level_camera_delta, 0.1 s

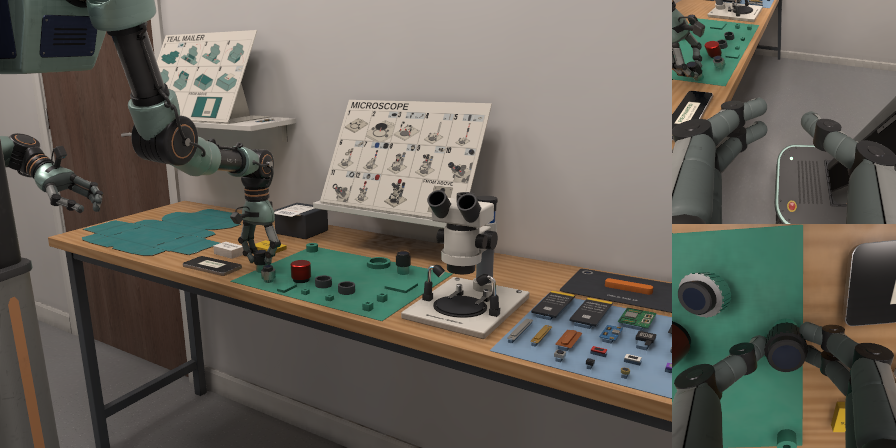R -201 494 1485, 0 100 0, -81 0 59, 27, tips 0 -22 145, 12 21 146, -12 22 147. L -577 327 1394, 77 47 -44, -49 0 -87, 30, tips 0 24 145, 12 -23 146, -12 -23 146. Base. Camera 532, -1 27 96, 100 3 0

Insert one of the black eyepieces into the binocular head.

R500500500500500500485t500512496i500491497m500489497 L500500500500500500501t500500500i500500500m500499501
